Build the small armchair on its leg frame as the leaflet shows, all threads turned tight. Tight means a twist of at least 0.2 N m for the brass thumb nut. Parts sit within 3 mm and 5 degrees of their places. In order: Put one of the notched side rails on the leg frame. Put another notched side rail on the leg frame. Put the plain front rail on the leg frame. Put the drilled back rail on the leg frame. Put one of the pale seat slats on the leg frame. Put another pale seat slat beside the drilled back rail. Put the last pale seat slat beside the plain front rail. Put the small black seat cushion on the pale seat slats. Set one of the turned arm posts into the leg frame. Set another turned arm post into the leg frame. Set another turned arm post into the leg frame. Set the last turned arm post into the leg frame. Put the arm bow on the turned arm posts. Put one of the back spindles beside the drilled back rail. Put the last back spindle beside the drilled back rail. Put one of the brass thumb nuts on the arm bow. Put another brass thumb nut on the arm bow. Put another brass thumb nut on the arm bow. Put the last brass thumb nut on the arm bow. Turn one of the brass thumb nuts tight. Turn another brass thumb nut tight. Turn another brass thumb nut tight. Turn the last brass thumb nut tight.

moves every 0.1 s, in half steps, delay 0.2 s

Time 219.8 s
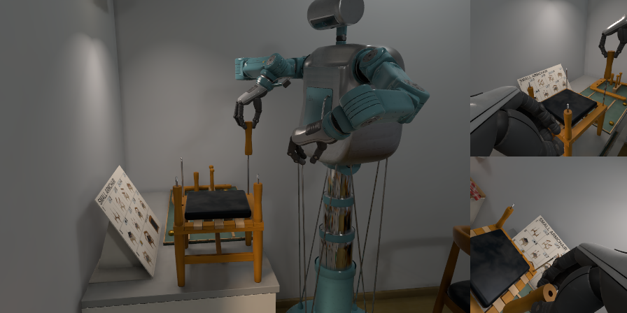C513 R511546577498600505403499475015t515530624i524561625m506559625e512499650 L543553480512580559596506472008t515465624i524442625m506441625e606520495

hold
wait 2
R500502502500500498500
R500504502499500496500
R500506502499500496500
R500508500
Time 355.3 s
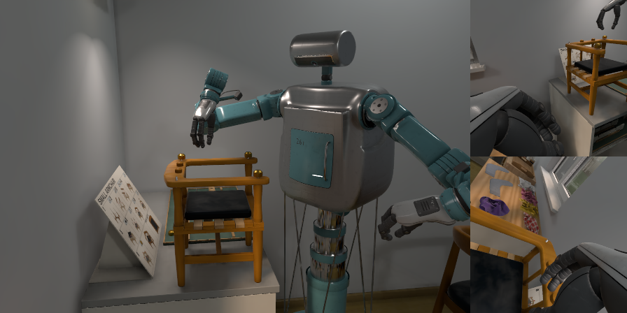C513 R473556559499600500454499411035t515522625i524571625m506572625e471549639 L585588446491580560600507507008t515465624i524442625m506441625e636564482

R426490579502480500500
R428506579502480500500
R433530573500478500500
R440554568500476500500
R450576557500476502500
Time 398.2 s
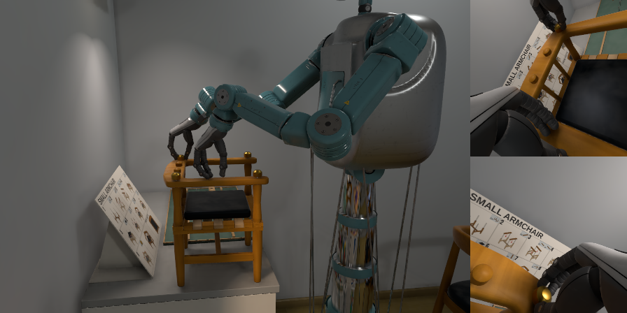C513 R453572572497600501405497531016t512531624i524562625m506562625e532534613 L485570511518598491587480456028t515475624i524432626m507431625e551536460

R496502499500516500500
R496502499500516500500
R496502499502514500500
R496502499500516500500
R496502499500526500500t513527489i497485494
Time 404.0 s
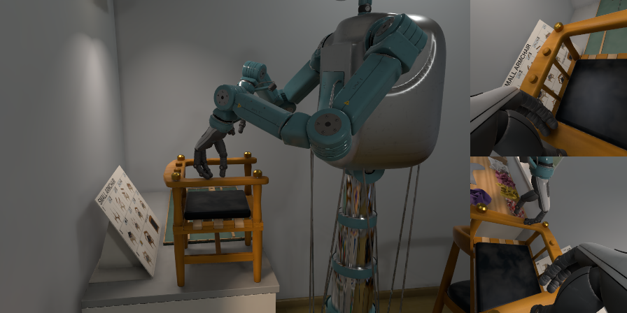C513 R501551576499600500430499428028t515526624i524568625m506569625e548535649 L485571511519598491587479456029t515475624i524431625m506431625e551536460

R523532501501462498500
R521538501501462498500
R519542502500460498500
R516542500500462498500 Li503483502
R512536499500468500500 Li503483503
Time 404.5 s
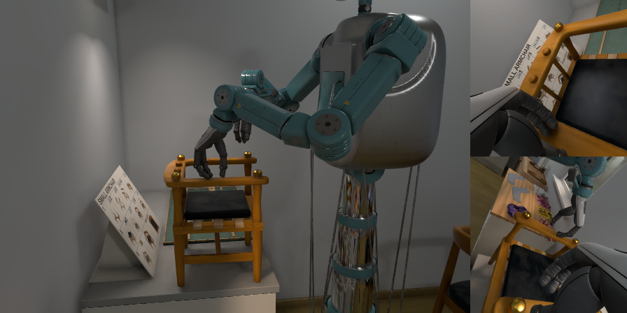C513 R508558576500600500460500408028t515526624i524568625m506569625e553533655 L485571511519598491587479456029t515475624i524431625m506431625e551536460

R508528500500476500500
R504518501500486498500
hold
hold
hold
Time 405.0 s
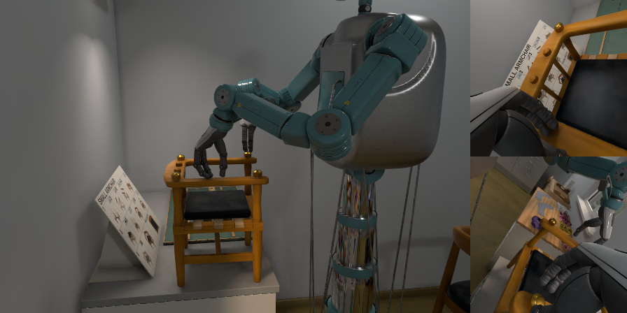C513 R511565576500600500481500402028t515526624i524568625m506569625e554533656 L485570511518598491587480456028t515475624i524432626m506431625e551536460

hold
R496500499 Li503482501
hold
R496500499
R496500499
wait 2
R510512498
R523522494
R523526494
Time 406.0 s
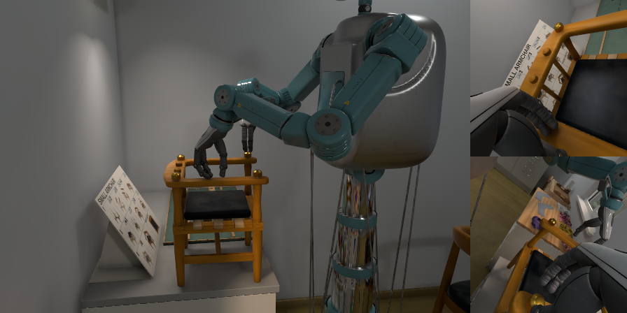C513 R511565576500600500481500402028t515526624i524568625m506569625e554533656 L485570511519598491587479456029t515475624i524432625m506431625e551536460

R512522499
R505516511
R499508523
R477502518
R456502506 Li502483501
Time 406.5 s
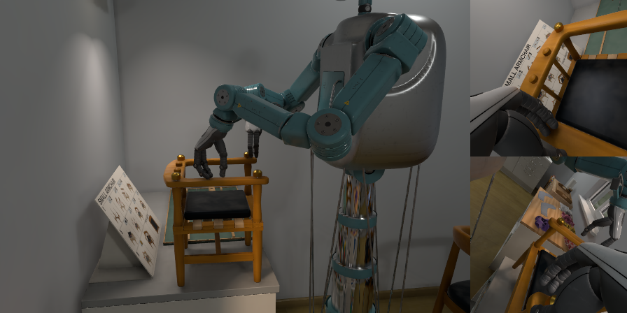C513 R516570577500600500481500402028t515526624i524568625m506569625e558534658 L485570511519598491587479456029t515475624i524432625m506431625e551536460

R444502507500500502500
R448502514m499495499
R457502525m500495499
R466502522i499494499m500498499
R488502482i499492499m500500499 Li503484503
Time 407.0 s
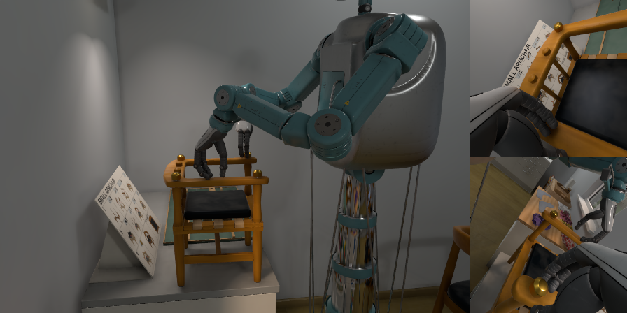C513 R507570580500600500482500402031t515526624i525574626m506569626e555533657 L485571511519598491587479456029t515475624i524431624m506432625e551536460

R510500440i499492499m500501500
R530500444i500498499 Li503484503m500500501
R539500472i500501500
R542502478t504503500
R537500475t508507500i500502501
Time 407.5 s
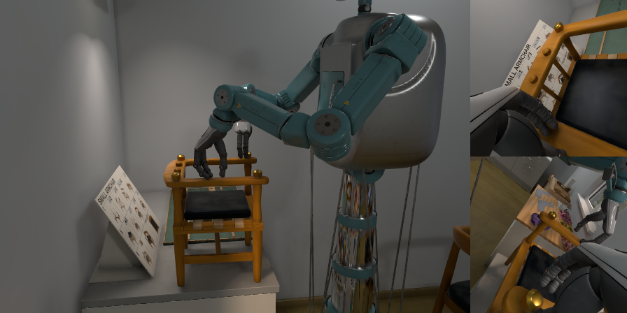C513 R508570574499600500481500402031t510521624i523566625m506568625e553535653 L484571511519598491587479456028t515475624i524432625m506432625e551536460

R529500508t508511499 Li503482502m500499500
R514502552t504510499
R487502550t500502500
R460502522t498498500
R444502507
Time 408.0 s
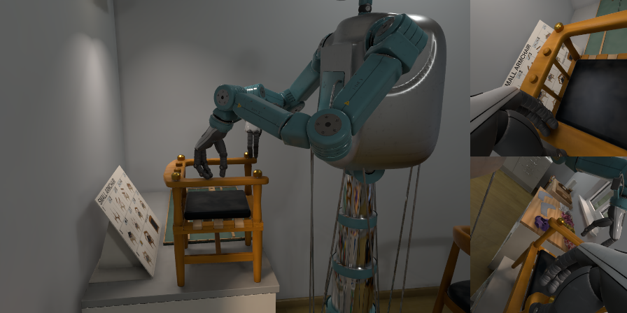C513 R516570578500600500481500402026t517528624i524568626m506569625e558534658 L485570511519598491587480456029t515475624i524431625m506431625e551536460

R446502513m499494499
R455502525m499495499
R466502522i499495499m500499500
R488502482i499493498
R510502440i500494498
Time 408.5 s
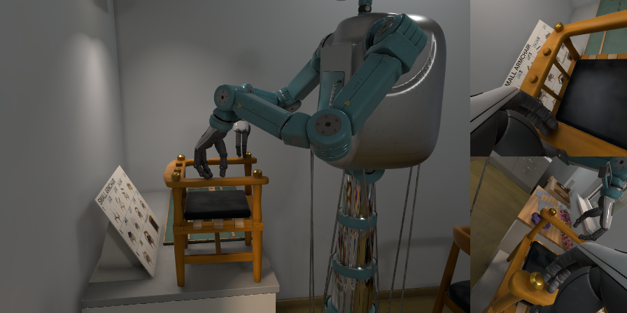C513 R505570582500600500481500402031t515525624i524574626m506568625e555532657 L485570511519598491587480456029t515475624i524431625m506431625e551536460

R530500444i500499500
R539500472i500501501
R542502478
R537500475t507508500i500501500
R527500510t506511499
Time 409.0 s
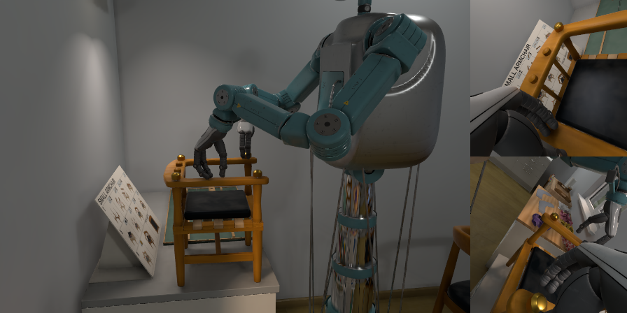C513 R510571574499600501481500402035t510518625i524568625m506568625e553535654 L484571511519598491587479456028t515475624i524432625m506432625e551536460

R514502552t503509499
R487504550t500501500
R459502520
R444502507t499498500
R446502515
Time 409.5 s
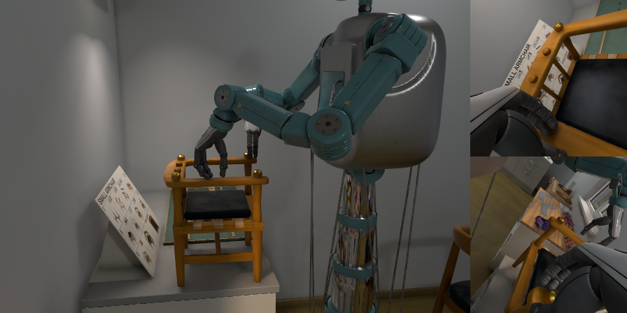C513 R515571579500600499482499402028t516527624i524568625m507572626e558532659 L485570511518598491587479456029t515475624i524431625m506431625e551536460

R455502525t499499500m499495498
R464502523i499495499m500499499 Li502484503
R488502482i499493499
R510502440i499494499
R530500444i500499500
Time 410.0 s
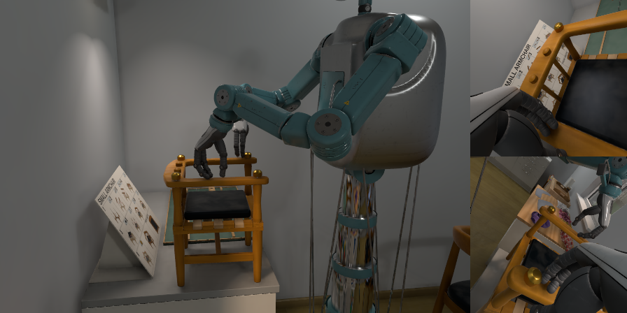C513 R504571582500600500481500402029t515525624i524570625m506568625e554531658 L485570511518598491587480456028t515475624i524432626m506431625e551536460

R539500472 Li503482501
R542502478
R537500475t507507499i500501500
R529500510t508511499
R514502552t504510499 Li503482501
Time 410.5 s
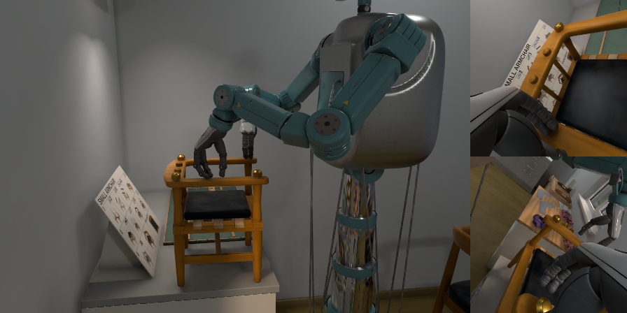C513 R513571572500600500481500402036t512517625i524567625m507568625e554535654 L484570511519598491587479456028t515475624i523433626m506431625e551536460

R487504550t500502500 Li503483501
R459502520t498499500
R444502507m499498500
R446502515t499498500m499495499
R455502525i500499500m499495499
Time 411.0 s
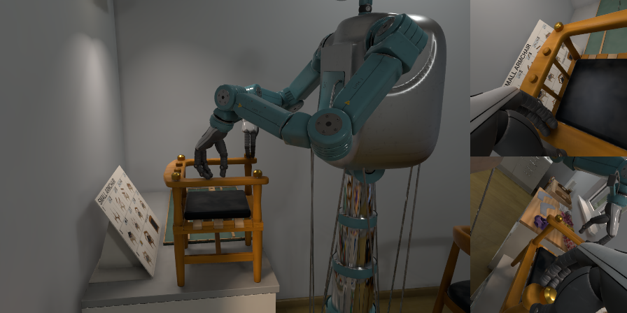C513 R512571579500600500482500402029t516527624i524568625m507573626e557532659 L485570511518598491587480456029t515475624i524430625m506431625e551536460

R464502523m500499500
R488502482i499493499
R510502440i499494499
R530500444i500499500e497524472 Li502484503
R539500472e515516492
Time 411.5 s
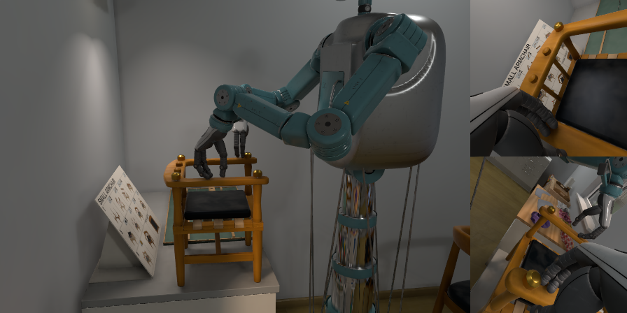C513 R505571579500600500481500402028t515525624i524568625m506568625e553532657 L485571511519598491587479456029t515475624i524431625m506432625e551536460

R542502480
R538500477t507507500i500501500
R529500508t507511500 Li503482502
R514502550t504510499 L507532494i503482502
R485504551t500502500 Li503483502
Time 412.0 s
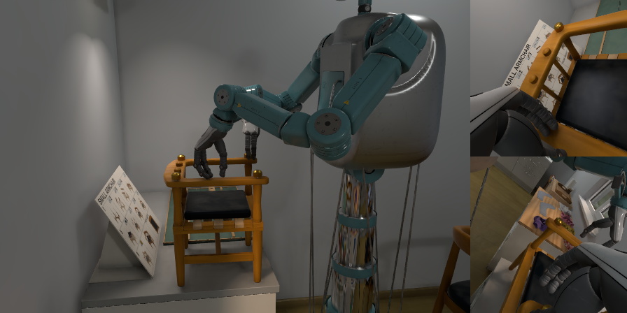C513 R515571571499600500481500402031t515522625i524568625m506568625e555536653 L485570511519598491587479456028t515475624i523432626m506431625e551536460

R460502522t498498500
R445502509
R446502515m499494498
R455502525m499495499 Li503483501
R464502523i499495499m500499500 L507532496i503483501
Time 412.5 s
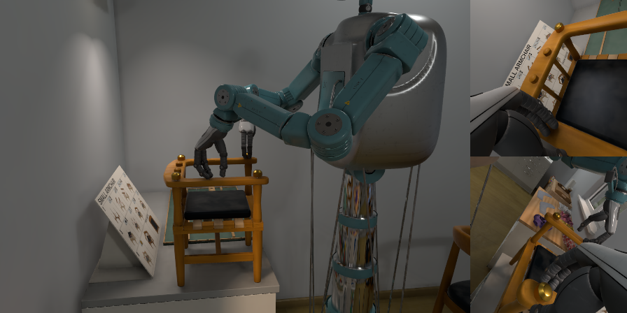C513 R509571579500600500482500402030t515526624i524572626m507570626e556532658 L485570511518598492587480456029t515475624i524432626m506431625e551536460

R488502482i499492499 L507530496
R510502440m500501500
R529500442i500499500
R539500472i500501500
R541500480
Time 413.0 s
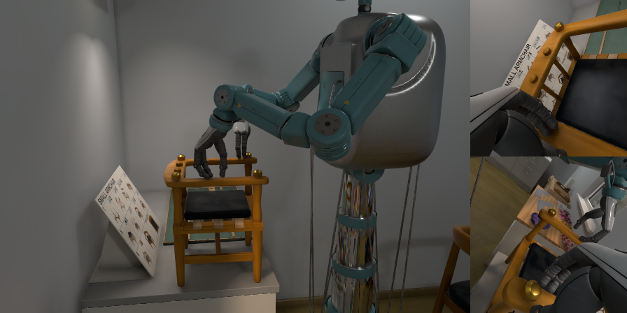C513 R507571575500600500481500402028t514524625i524567625m506568625e553533654 L485570511519598491587479456029t515475624i524432625m506431625e551536460

R537500473t508507499 Li502482502
R526500488t508511499
R511500514t504511499
R501502522t500503500 L505530497
Rt498499500
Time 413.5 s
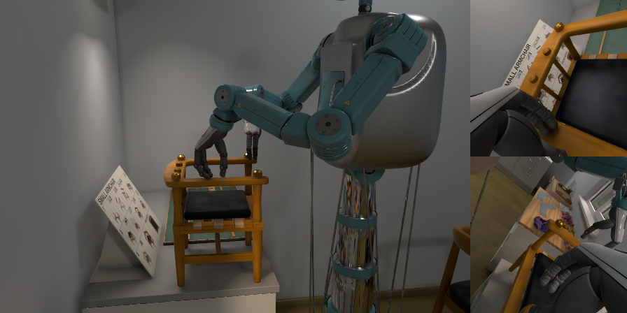C513 R515571571499600500481500402028t517526624i524568625m506568625e555536654 L485570511519598491587479456029t515475624i524431625m506431625e551536460

Rt498497500 Li503484502
hold
hold
R503502520
R504502536501500498500
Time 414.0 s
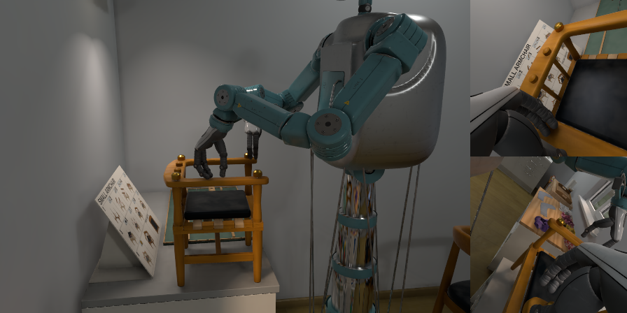C513 R515571574500600500481500402028t516525624i524568625m506568625e556534656 L485570511519598491587479456029t515475624i524431625m506431625e551536460

R484502526
R459502508
R444502507
R448502514m499495499 L505532497
R456502523
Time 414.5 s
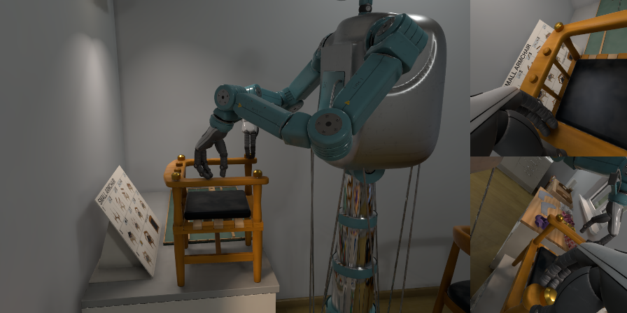C513 R512571578501600500482500402030t515525624i524568625m507572626e557532658 L485570511518598491587480456029t515475624i524431625m506431625e551536460

R466502522m500499500
R488502482i499493499 Li502484502
R509502442i499493499
R530500444i500497500
R539500472i500501500
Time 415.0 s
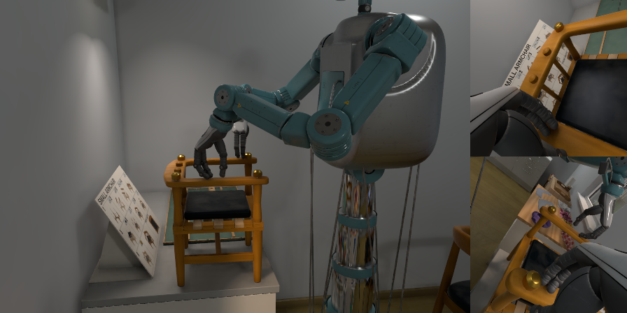C513 R505571578501600500481500402028t515525624i524568625m506568625e553532656 L485570511519598491587479456028t515475624i524432625m506431625e551536460

R542502478
R537502475t507508500
R527500508t506511499 Li503483502
R514502550t503508499
R487502548t500502500
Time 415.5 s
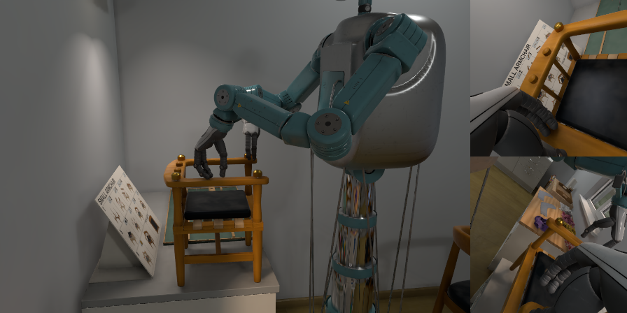C513 R515571571500600500481501402031t515523625i523568625m506568625e554535653 L485570511518598491587480456028t515475624i523432625m506431625e551536460

R461502519t499499500
R446502507
R446502513 Li503484502
R456502523t499499500m500497499
R466502522
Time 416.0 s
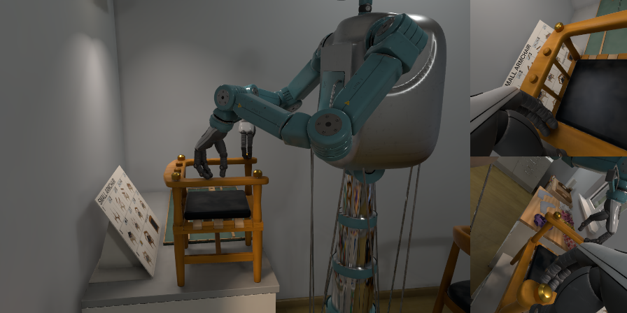C513 R509571579501600500482501402029t516526624i524570625m506570626e555532658 L485570511518598492587480456029t515475624i524431625m506431625e551536460

R488502484i500494499
R511502444
R530500446i500499500
R539500472
R542502480t504504500
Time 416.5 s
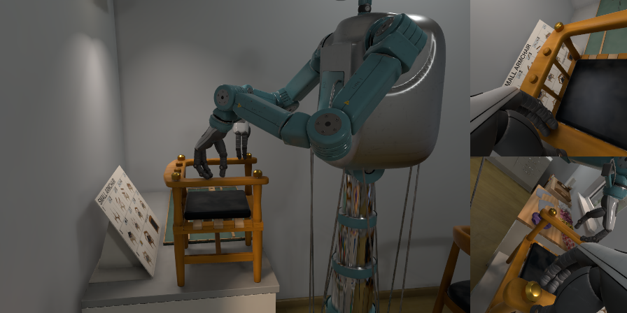C513 R507571575500600501481501402029t514524624i524567625m507568625e552533654 L485570511518598491587480456028t515475624i524432625m506431625e551536460

R540502476t508507500i500501500
R532500505t510510500 Li503482503
R516500541t508513499
R486502544t502504499
R459504520t499499500
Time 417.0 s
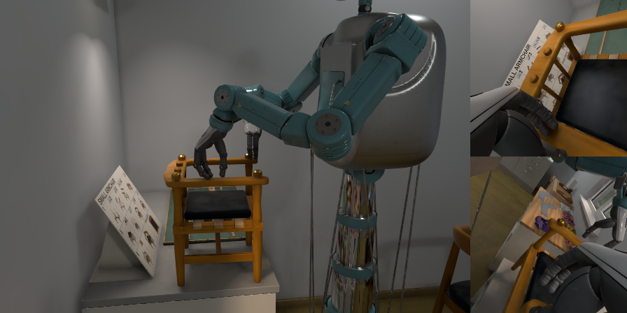C513 R516571574500600501481501402028t516525625i524569625m507568625e555534655 L485570511518598491587480456028t515475624i524432626m506431625e551536460

R446502507t497497500 Li503483501
R447502512m499496499
R458502522i500499500
R468502522i499496500 L507530496
R490502484
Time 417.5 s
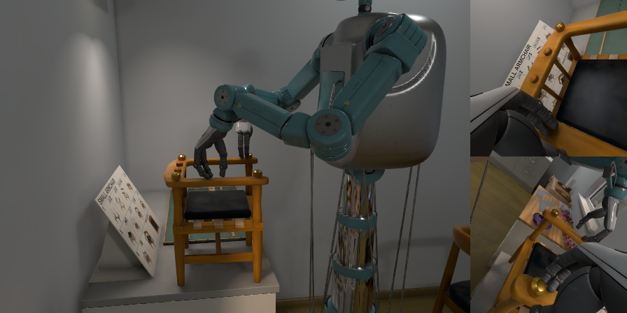C513 R507571579501600500481501402030t515525624i524571626m506568625e554531657 L485570511518598491587480456028t515475624i524432626m506431625e551536460

R512500448
R531500449
R539500474i500501500 Li503482501
R541502480
R539502474498500499500t508504501 L507530496
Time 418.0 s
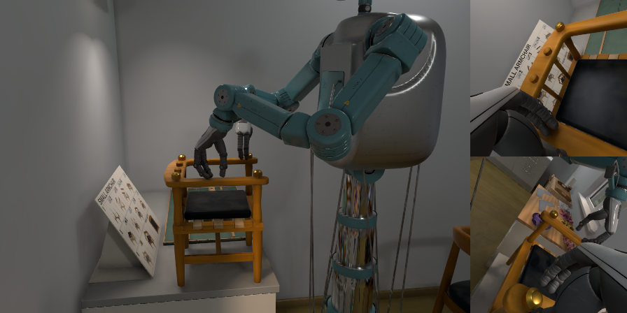C513 R508571574500600501481501402031t510522624i523568626m506568625e552533654 L485570511519598491587479456028t515475624i524432626m506431625e551536460

R519498493t509509500
R499500523t507511499
R477502532t502504499e508492515
R468504520500494498500t498500500
R475502506500462498500t497498500
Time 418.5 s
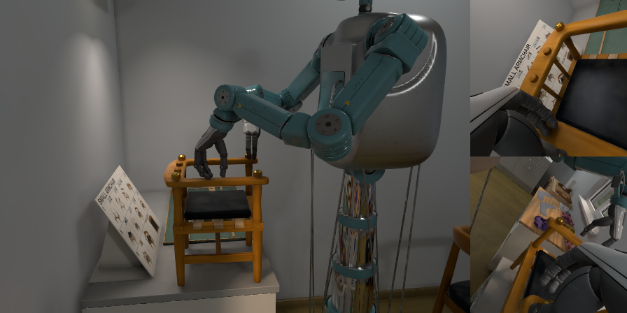C513 R514571575500600500481500402027t518527624i523569626m506568625e555533656 L485570511519598491587479456029t515475624i524431625m506431625e551536460

R488502501500426500500 Li503483502
R494502499500408500500
R496500499500410500500
R498498499500442500500 Li502484502
R498500499500476500500 Li502484503
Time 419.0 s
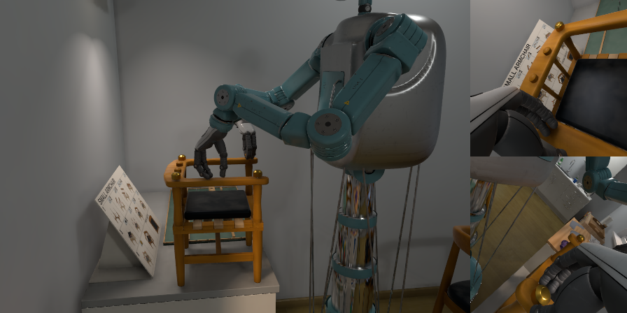C513 R510572576501600500532500405028t515525624i523569626m506568625e547531652 L485571511519598491587479456029t515475624i524431625m506432625e551536460

hold
hold
hold
R498502499498502499500 Li503483502
R500504500495504497500t500502500i500497500m500498500
Rt500505500i500495500m500495500
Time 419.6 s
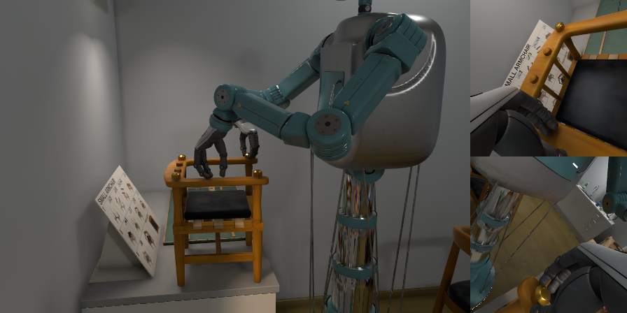C513 R510571576500600500549500413028t515525624i523569626m506568625e542530648 L485570511519598491587479456028t515475624i523432626m506431625e551536460

Ri500495500 Li503483501
Rt500505500i500494500m500495500
Rt500499500i500494500m500495500
Ri500499500m500498500
Rt501512497i499495498m500496498
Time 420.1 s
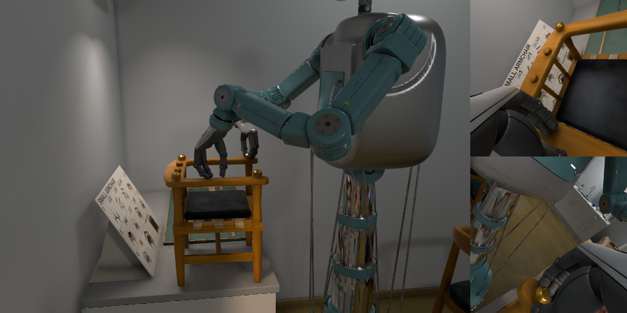C513 R511571576501600498547497412021t515528625i524563626m506563625e543530648 L485570511519598491587479456028t515475624i524432625m506431625e551536460

Rt503525492i499490496m500492496
R496502501t504532488i498486495m499488494
hold
Rt503527490
Rt503521493i498489496m500491496
hold
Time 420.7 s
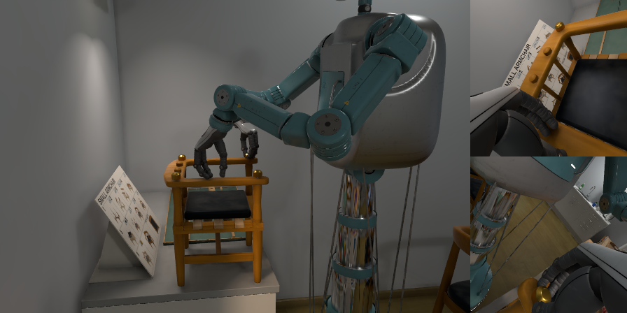C513 R511571576501600498548498412017t514530624i524562625m506561625e543530648 L485570511519598491587479456028t515475624i524432625m506431625e551536460

hold
Rt504521493
hold
R500502498
hold
Rt504523493i498488496
Rt505526491i498487495m499489495
Rt505528489i497485494m499488494
Rt505530488m500487494
R500502498500508500500 Li503483502
R500502498500524500500
R500502500500536500500
R498502500498540499500
R498502499498540499500t509530488i498486495
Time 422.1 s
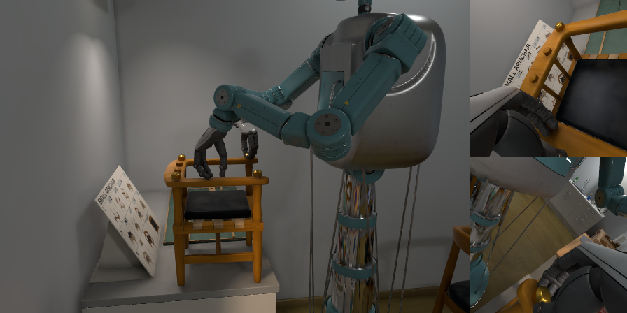C513 R511572576501600498538498408016t512530624i523561625m507561625e544530650 L485570511519598491587479456028t515475624i524432625m506431625e551536460

R498502499500540500500
R498502499500540500500
R498502499500542500500
R498502499500542500500t511530488m498485493
R496502499500540500500
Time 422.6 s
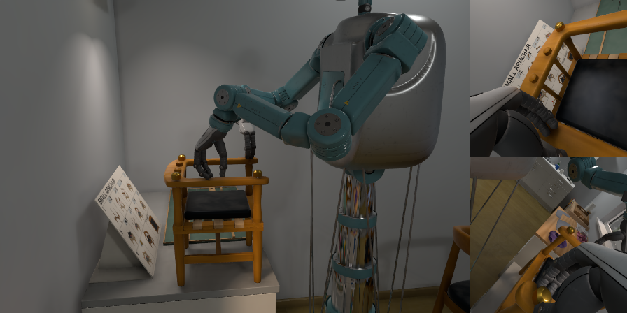C513 R511572577500600498503498400016t511530624i524560625m508562625e551531655 L485570511519598491587479456029t515475624i524432625m506431625e551536460

R496502499500540500500 Li502483502
R496502499500540500500
R494502499500534500500
R494502499500524500500
R496502499500518500500t512530488
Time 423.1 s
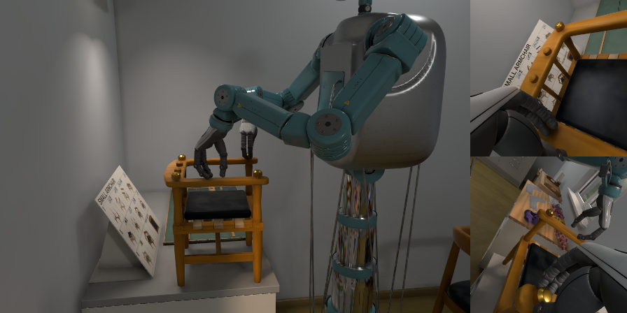C513 R511572576499600498468498405016t512530624i524559625m507562625e557533658 L485570511519598491587479456029t515475624i524431625m506431625e551536460

R496502499500498500500 Li503483503
Rt514531488
hold
hold
Rt514531487 Li503482501
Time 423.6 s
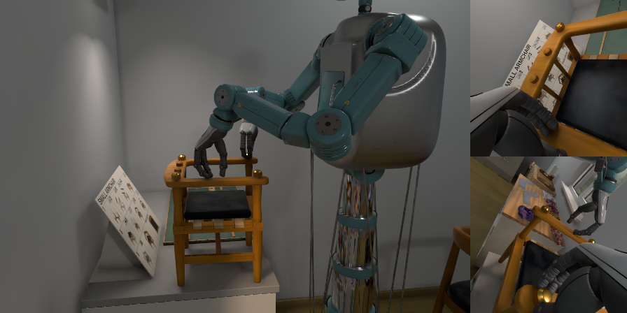C513 R511572576498600498464498407016t512530624i524559625m507563625e559533658 L485570511518598491587480456028t515475624i524432627m506431625e551536460

Rt513527490i497490496m498486494 L507530496
Rt506512497i499496499m499494498 L507514496
Rt500499500i500501500m501500500 L505490497i503483500
Rm501501500 L494464499497494497500
Rt500499500i500502500m501502500 L480440501499486502500i501495499
Rt500499500i500502500m500503500 L465438500499478506500i498511499
R500500500t500497500i500505500m500505500 L454452498499468506500i498515499
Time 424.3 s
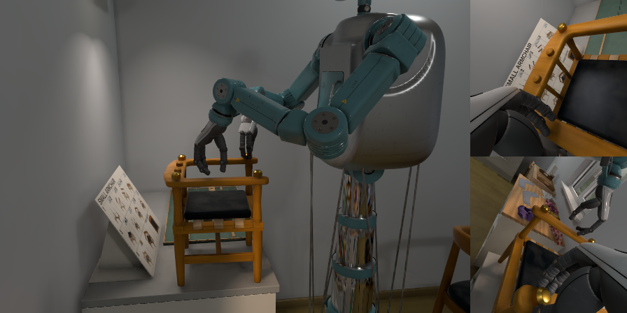C513 R511572576499600498464498407020t512527624i525561625m507563625e558533658 L484565510520597491588477459036t515475624i526416627m506431625e549535460

R498484500500502500500t502495500i500508500m500507500 L448462498499464506500i498512499
R496464501t502500500i499504500m499502500 L448464498498462509500
R482460500503510495500t502500500i499502500 L452470499498462511500
R463472499508522492500t502502500 L458482498498464511500i500501500
R448486498510530491500 L462496497498464509500
